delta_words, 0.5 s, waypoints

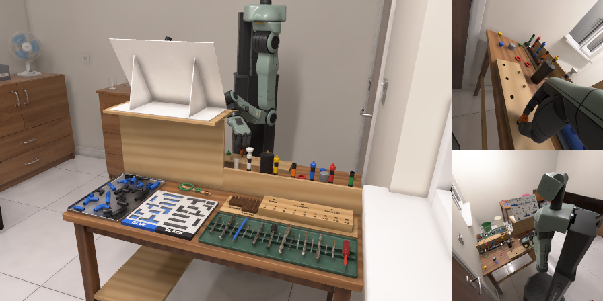R 91 595 1594, 0 100 0, 43 0 -90, 7, tips 19 36 148, 22 71 150, 8 53 81, -14 49 72. Base. Camera 642, 1 35 94, 100 -2 0

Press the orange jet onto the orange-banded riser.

R right 32 up 60 near 58 cw 2 close 7t502512497i502489497m500501495r500502496 B500500500
